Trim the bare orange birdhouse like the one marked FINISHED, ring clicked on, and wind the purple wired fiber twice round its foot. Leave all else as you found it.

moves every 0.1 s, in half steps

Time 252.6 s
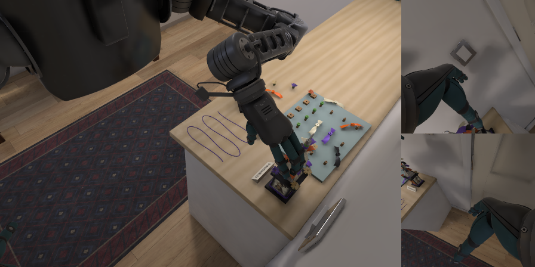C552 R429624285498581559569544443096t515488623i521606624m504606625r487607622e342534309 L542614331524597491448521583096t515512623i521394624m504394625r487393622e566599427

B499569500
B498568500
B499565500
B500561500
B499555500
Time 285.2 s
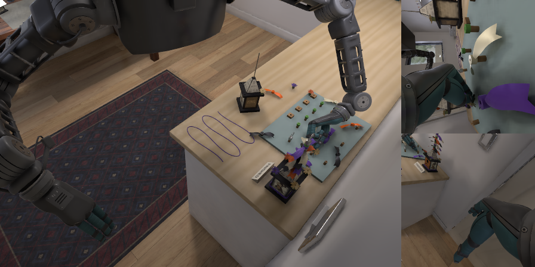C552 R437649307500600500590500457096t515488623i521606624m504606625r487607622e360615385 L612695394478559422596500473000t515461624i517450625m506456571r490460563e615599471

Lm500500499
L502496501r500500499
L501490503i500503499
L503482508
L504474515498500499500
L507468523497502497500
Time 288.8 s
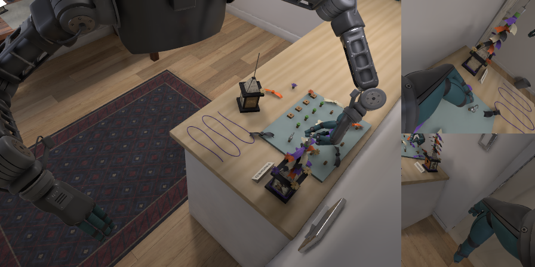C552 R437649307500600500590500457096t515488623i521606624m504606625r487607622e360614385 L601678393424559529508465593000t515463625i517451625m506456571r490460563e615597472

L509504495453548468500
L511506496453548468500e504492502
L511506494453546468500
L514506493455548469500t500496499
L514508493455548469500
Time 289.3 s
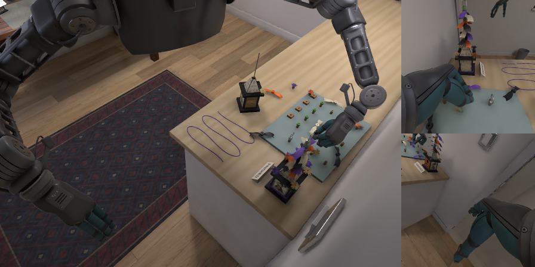C552 R437649307500600500590500457096t515488623i521606624m504606625r487607622e360615385 L606681391460589524545496589000t515462625i517451625m506456571r490460563e615595473

L515510491455548469500
L518510490456550467500
L518510489458550468500i500498500
L521510488458550468500
L519510487459548468500t500497499
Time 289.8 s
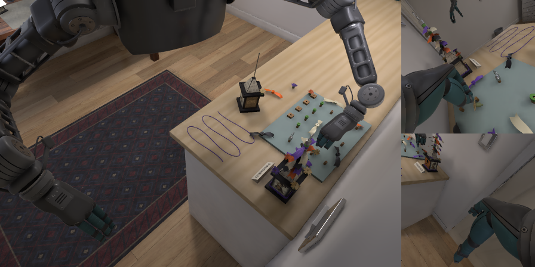C552 R437649307500600500590500457096t515488623i521606624m504606625r487607622e360615385 L612684387494600496581507558000t515462625i517451625m506456571r490460563e615596475

L519510487463546470500
L514514489471536476500m500500501
L510516492479526484500
L504516495489514491500e501502494
L503512497t500496499
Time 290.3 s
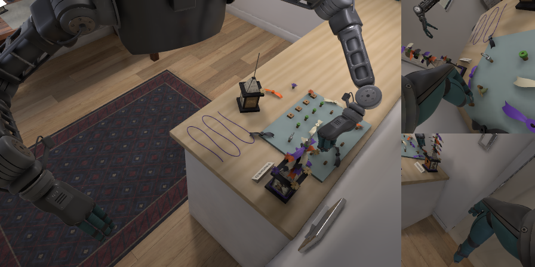C552 R437649307500600500590500457096t515488623i521606624m504606625r487607622e360615385 L616687384509596472595500531000t515463624i517451625m506456572r490460563e615597475

Lm500500499
L498502499500500500500
L497500501t500497499
hold
hold
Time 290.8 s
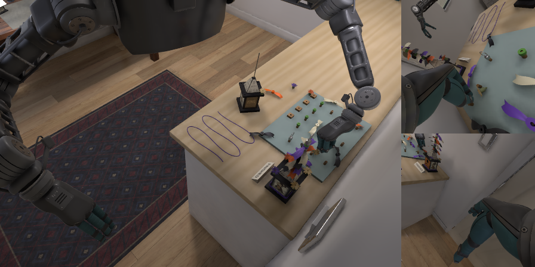C552 R437649307500600500590500457096t515488623i521606624m504606625r487607622e360615385 L616688384509596472595500531000t515463624i518451625m506456571r490460563e615597474

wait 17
Li500498500
hold
hold
hold
hold
hold
hold
hold
hold
hold
hold
hold
Li500498500
hold
hold
hold
hold
hold
hold
hold
hold
hold
hold
hold
hold
L500506500
L500512500
L498522499
L497528501
L498528504500502500500
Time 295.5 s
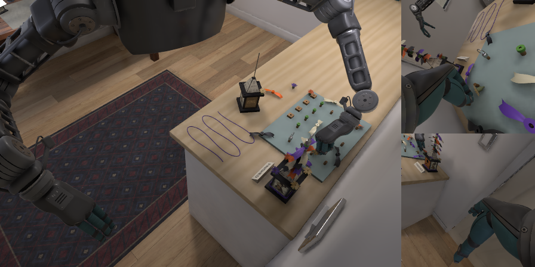C552 R437649307500600500590500457096t515488623i521606624m504606625r487607622e360615385 L616692384509596472595500531000t515463624i518451625m506456571r490460563e614599473

L499522506
L501512507
L500504509
L500500513
L500500515
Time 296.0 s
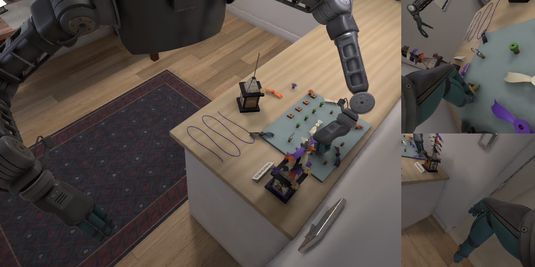C552 R437649307500600500590500457096t515488623i521606624m504606625r487607622e360615385 L616695386509596472595500530000t515463624i518451625m506456571r490460563e614600474

L500500513
L499500513
L499500513
L498500514
L496500514
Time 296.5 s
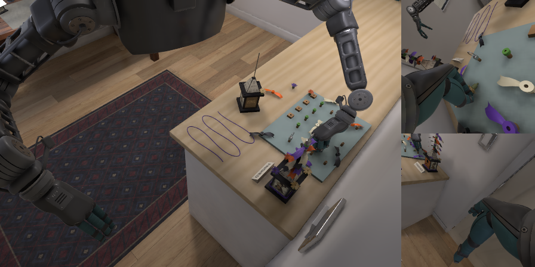C552 R437649307500600500590500457096t515488623i521606624m504606625r487607622e360615385 L615695390509596472595500530000t515463624i518451625m506456571r490460563e614598476

L496500514
L497500512
L497500512
L497500512
L497500512
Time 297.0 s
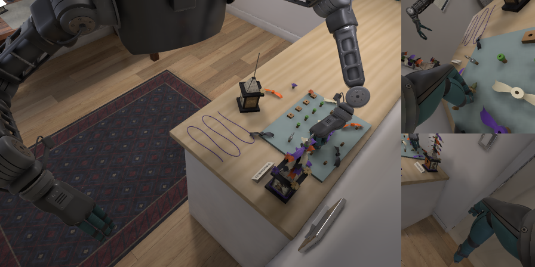C552 R437649307500600500590500457096t515488623i521606624m504606625r487607622e360615385 L614695393509596472595500530000t515463624i518451625m506456571r490460563e614597478

L499494508
L499486502
L500474500
L499464502
L500466504
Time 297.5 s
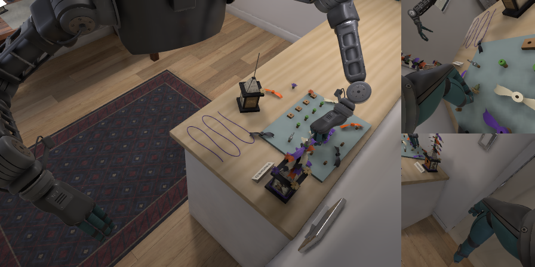C552 R437649307500600500590500457096t515488623i521606624m504606625r487607622e360615385 L614690394509596472595500530000t515463624i518451625m506456571r490460563e614593481

L501476503
L500488500
L500496500
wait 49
Lt500498499
hold
Lt500497499i500498500
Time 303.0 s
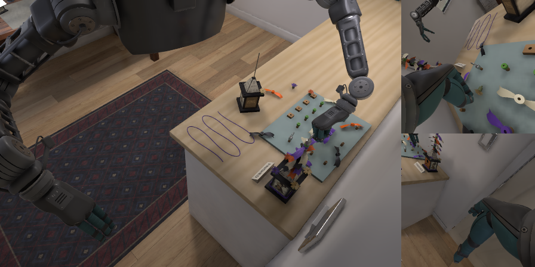C552 R437649307500600500590500457096t515488623i521606624m504606625r487607622e360615385 L614687395509596472595500530000t515463624i518451625m506456571r490460563e615590482

Li500498500m500500499r500500499
L500498500502496501500t500498499i500497500
L498498499504490502500t500506500i499489502m500500501r500500501
L497496497509482504500t500514500i498479502m500500503r500500503
L496494498515468507500t500517500i497474502m500500504
L497492497519456511500t500512500i498482499r500500502
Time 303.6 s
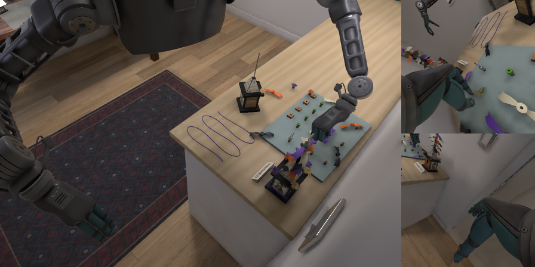C552 R437649307500600500590500457096t515488623i521606624m504606625r487607622e360615385 L613686394510597479590500543013t515474624i516434627m506456573r490460565e615589482

L498492499522448514500i499493498
L501490498521442516500t500501500
L503492499520442518500
L501496498518448519500t500499500
L502502501512456517500i500501500
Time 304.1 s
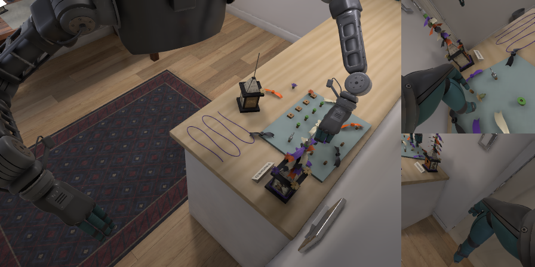C552 R437649307500600500590500457096t515488623i521606624m504606625r487607622e360615385 L613684395499600500558501581022t515479624i515427625m506456575r490460566e615587484

L502504501508470510500
L502506501504484506500t500499500
L501506498501494503500
L500504500i500501500
hold
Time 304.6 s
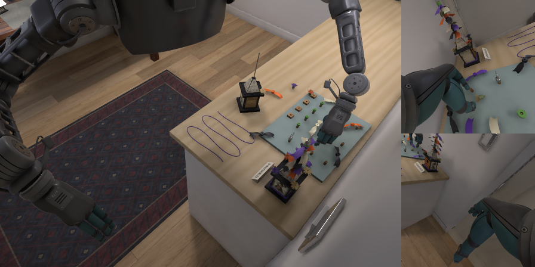C552 R437649307500600500590500457096t515488623i521606624m504606625r487607622e360615385 L613686395493600503545501589020t515478624i515429626m506456575r490460566e615587484

hold
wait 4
L495506502
L491512505
L485524509502500501500
L481532509
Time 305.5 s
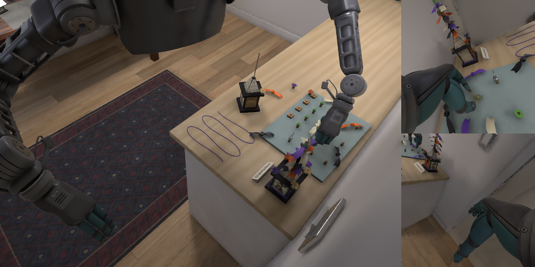C552 R437649307500600500590500457096t515488623i521606624m504606625r487607622e360615385 L611688396493600503545500589020t515478624i515429626m506456575r490460566e615588484

L483534508
L489530506
L494520504
L497512501
hold
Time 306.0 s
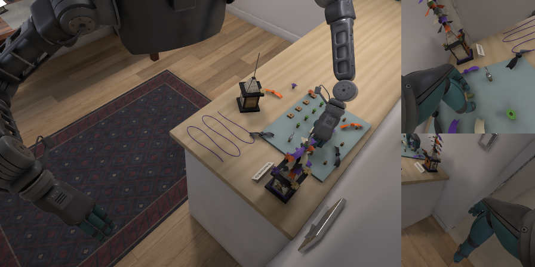C552 R437649307500600500590500457096t515488623i521606624m504606625r487607622e360615385 L609695397493600504545500589020t515478624i515429626m506456575r490460566e614591483

hold
hold
L501500498
L503500499
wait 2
L500502500
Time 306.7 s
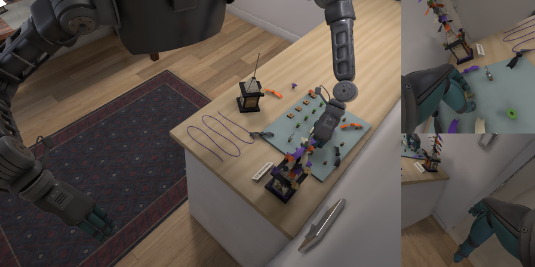C552 R437649307500600500590500457096t515488623i521606624m504606625r487607622e360615385 L609695397493600504545500589020t515478624i515429626m506456575r490460566e614591483

hold
hold
hold
Lt500496500i499505500
hold
Li500506500
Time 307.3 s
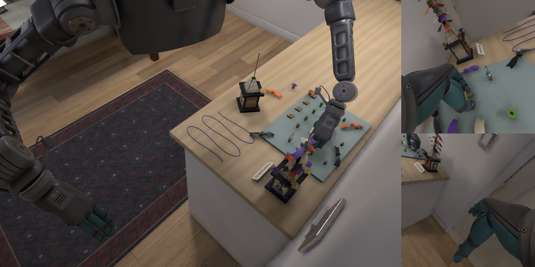C552 R437649307500600500590500457096t515488623i521606624m504606625r487607622e360615385 L609695397493600504545500589015t515475624i515433626m507456575r490460566e614591483

Lt500497500i500506500
Lt500497500i501506500
Lt500497500i501506500
Lt500496500i501506500
Lt500496500i500506500
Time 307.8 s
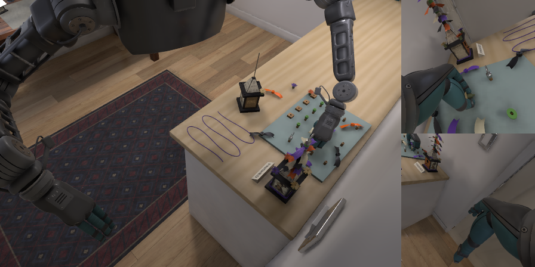C552 R437649307500600500590500457096t515488623i521606624m504606625r487607622e360615385 L609695397493600504545500589006t515470624i516441626m506456575r490460566e614591483

Lt500496500i500506500
Lt500496500i501506499
Lt500498500
Lm500500499r500500499
Lm500500497r500500498
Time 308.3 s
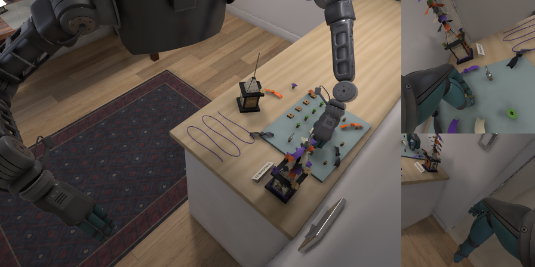C552 R437649307500600500590500457096t515488623i521606624m504606625r487607622e360615385 L609695397493600504545500589003t515469625i517446626m506456574r490460565e614591483

hold
Lt501497499m500500497r500500498
hold
hold
L500496500
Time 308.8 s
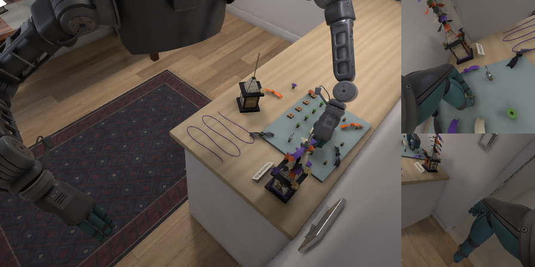C552 R437649307500600500590500457096t515488623i521606624m504606625r487607622e360615385 L609695397493600504545500589003t515469624i517445626m507456571r490460563e614591483

L500490500
L495478498501498503500
L485466493499496508500
L463456485498494519500
L441452480498492530500
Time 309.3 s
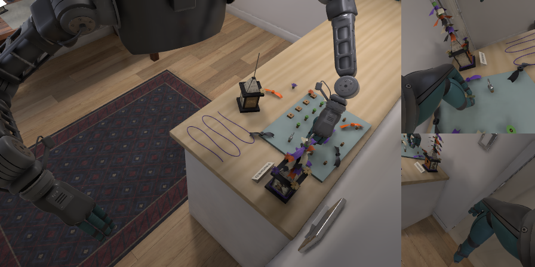C552 R437649307500600500590500457096t515488623i521606624m504606625r487607622e360615385 L603687395483599503542505591003t515469624i517446626m507456571r490460563e614588484

L414452472499490541500
L395454470500490548500e501506492
L384454474506494549500
L382454479511498544500
L378462488517502541500
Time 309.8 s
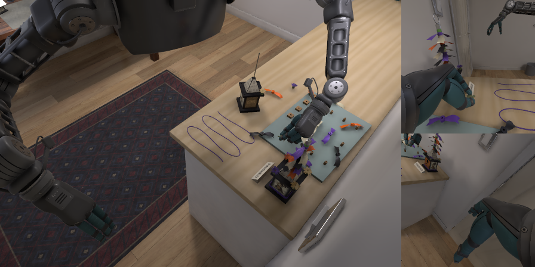C552 R437649307500600500590500457096t515488623i521606624m504606625r487607622e360615385 L573674388445583505532515594003t515469624i517446626m507456571r490460563e615590482

L375468496522506539500
L374474502529510533500
L371480507535514529500
L370488516539516525500
L370494520541516521500e492546441
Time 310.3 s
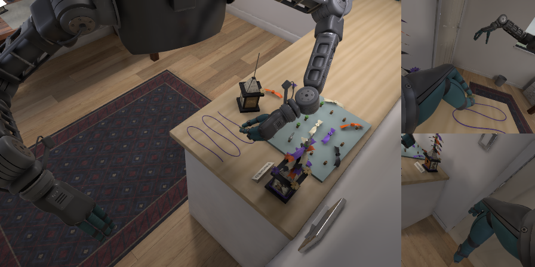C552 R437649307500600500590500457096t515488623i521606624m504606625r487607622e360615385 L537668392427559534540497592003t515469624i517446626m507456571r490460563e613601473

L370498524545516516500e489544431
L370500529550518510500
L372502534556520503500
L378500537559520496500
L391498541560520488500
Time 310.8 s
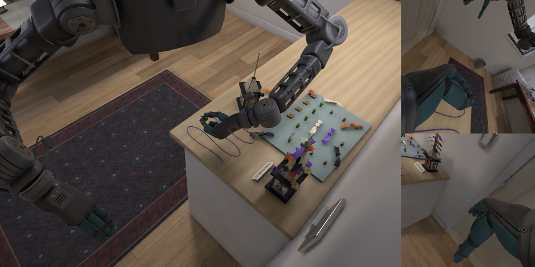C552 R437649307500600500590500457096t515488623i521606624m504606625r487607622e360615385 L503667402433529568555457572003t515469624i517446626m507456571r490460563e608614451

L406496543562520480500
L425494543561518468500e464510400
L445490543558518460500e465496403
L466488542552516453500e467488413
L482490545546514446500e469484422
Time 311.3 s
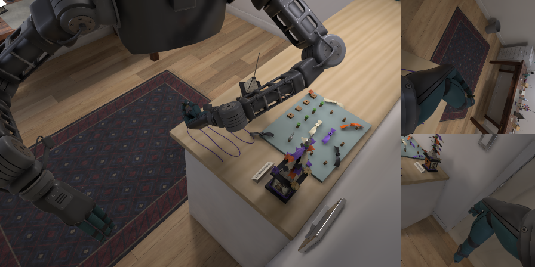C552 R437649307500600500590500457096t515488623i521606624m504606625r487607622e360614385 L488664414450505587541413529003t515469624i517446626m507456571r490460563e598617426

L499490546540512441500e474476431
L511492544535510437500e476470436
L524496544528508434500
L535500544521506430500
L548502544515504428500
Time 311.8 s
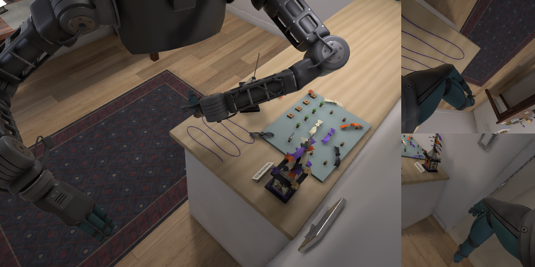C552 R437649307500600500590500457096t515488623i521606624m504606625r487607622e360615385 L494663427460507591484401501003t515469624i517446626m507456571r490460563e592609411

L558504542509504427500
L568508540504502427500
L576512537501500426500
L586514533496498426500e496462476
L592514529494498427500
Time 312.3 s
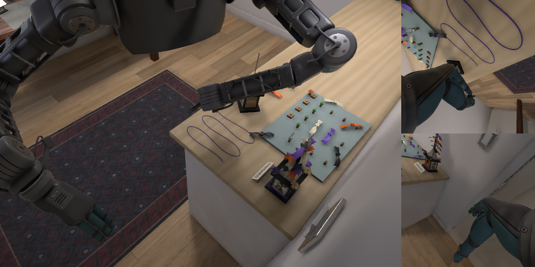C552 R437649307500600500590500457096t515488623i521606624m504606625r487607622e360615385 L514667437471528592426433498003t515469624i517446626m507456571r490460563e591599403

L601512524489498427500
L605510519487500428500
L607506511483498431500
L602502507481498436500
L586500504485500447500
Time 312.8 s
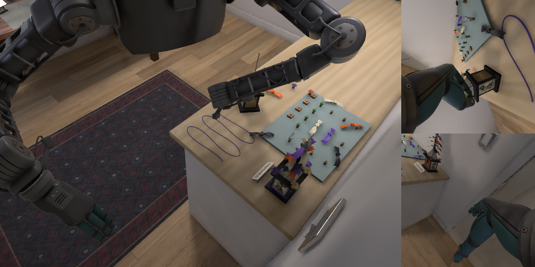C552 R437649307500600500590500457096t515488623i521606624m504606625r487607622e360615385 L542669441495551586401489500003t515469624i517445626m507456571r490460563e593591401

L563502502489500462500
L535506501493500477500
L515506500496500489500
L504504500
L500502500
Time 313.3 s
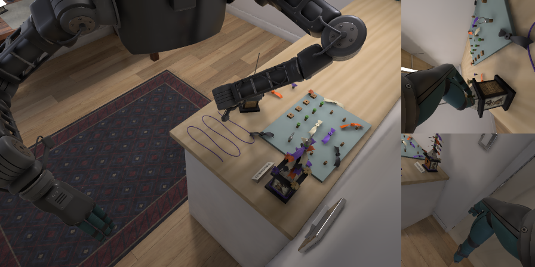C552 R437649307500600500590500457096t515488623i521606624m504606625r487607622e360615385 L550670441502555583400504500003t515469624i517446626m507456571r490460563e593589401

hold
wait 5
L497502501
L494506504502500501500
L490510507504500500500
L489512506504500500500
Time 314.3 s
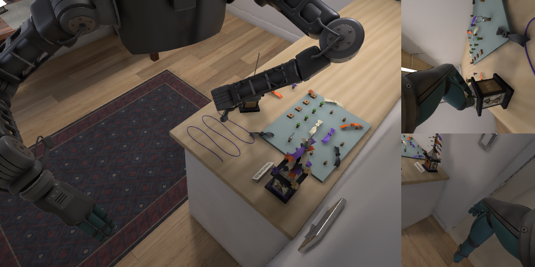C552 R437649307500600500590500457096t515488623i521606624m504606625r487607622e360615385 L548672442502554584400504500003t515469624i517446626m507456571r490460563e592591401

L492510503504500502500
L497506501
hold
L500502500
hold
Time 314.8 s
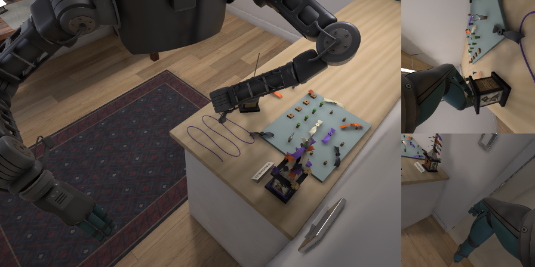C552 R437649307500600500590500457096t515488623i521606624m504606625r487607622e360615385 L547673442502553585400503500003t515469624i517446626m507456571r490460563e591593400

hold
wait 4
L502502501
L502506501
L500508500
L500506500
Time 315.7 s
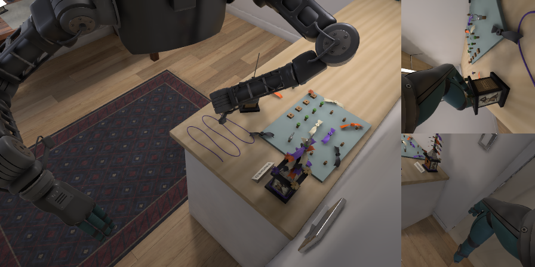C552 R437649307500600500590500457096t515488623i521606624m504606625r487607622e360615385 L548674442502553585400503500003t515469624i516445626m507456571r490460563e591594400

L500506500
hold
hold
hold
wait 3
Lt500498500i500501500
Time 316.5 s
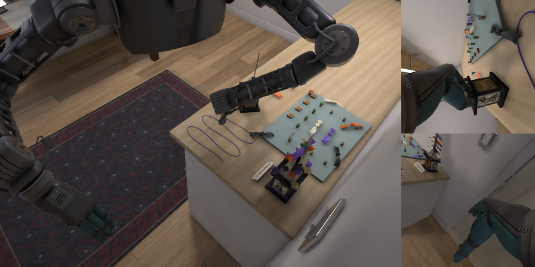C552 R437649307500600500590500457096t515488623i521606624m504606625r487607622e360615385 L548675442502553585400503500003t515469624i516445626m507456571r490460563e591594400

Lt499500500i500501500
Lt500502500i500498500
Lt500505500i499496500
Lt500511500i499485499m500500501r500500501
Li499484499m500500502r500500502
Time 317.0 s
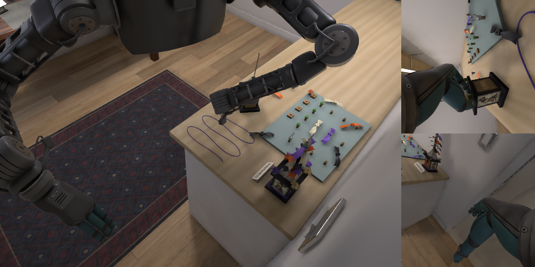C552 R437649307500600500590500457096t515488623i521606624m504606625r487607622e360615385 L548675442502553585400503500014t515476625i516437626m507456571r490460564e591594400

Lt500504500
Li499495500m500500502r500500502
Lm500500502
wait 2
L500498496
L500494487
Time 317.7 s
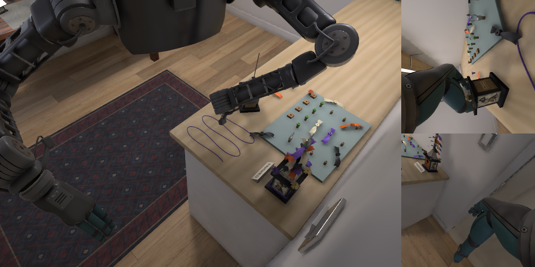C552 R437649307500600500590500457096t515488623i521606624m504606625r487607622e360615385 L548675442502553585400503500020t515478625i515428625m507456574r490460566e591594400

L498486475
L501484465499496502500
L505486456500488504500
L516500459501474507500
L529520465501458512500
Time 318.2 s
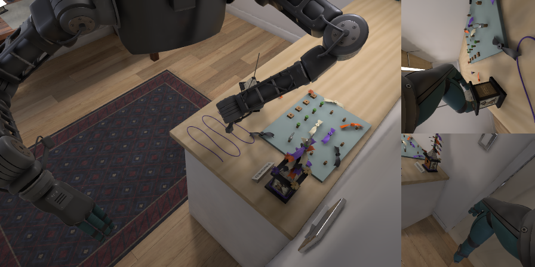C552 R437649307500600500590500457096t515488623i521606624m504606625r487607622e360615385 L549673432488552584401499487020t515478625i515428625m507456574r490460566e594589402

L550538481500448513500e563490568
L572550496498442510500e568492586
L594552505498440504500e569506608
L611548511501442498500e559512612
L623534510503448493500
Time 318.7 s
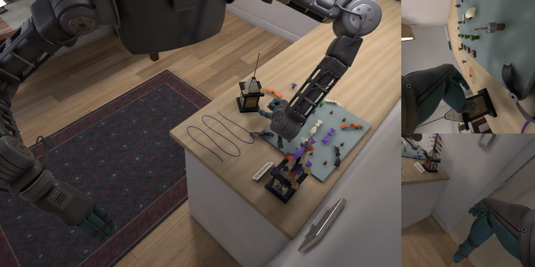C552 R437649307500600500590500457096t515488623i521606624m504606625r487607622e360615385 L571685430445551566421495438020t515478625i515428625m507456574r490460566e611590426

L626518503507452490500
L625502504510456492500
L624490517513460495500
L620484535510466498500
L612486553505470498500
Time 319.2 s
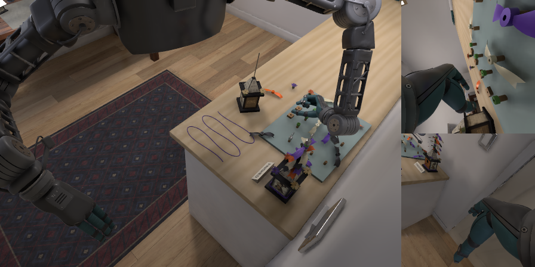C552 R437649307500600500590500457096t515488623i521606624m504606625r487607622e360615385 L604684435426549546450505414020t515478625i515428625m507456574r490460566e616589441

L604494571501474498500
L598504584497476497500
L593514591493480492500e505506566
L588520593489482491500e501510564
L574520584491486491500
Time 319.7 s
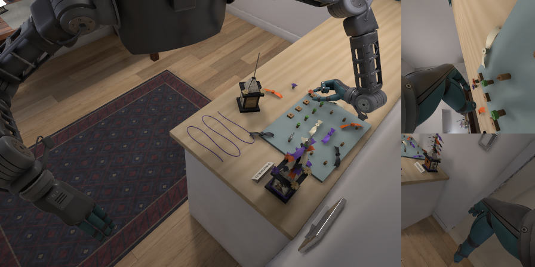C552 R437649307500600500590500457096t515488623i521606624m504606625r487607622e360615385 L629687458421555527469502405020t515478625i515428625m507456574r490460566e618589458

L557520568493490492500
L539518544494492495500
L520514524495496496500
L507510510
hold
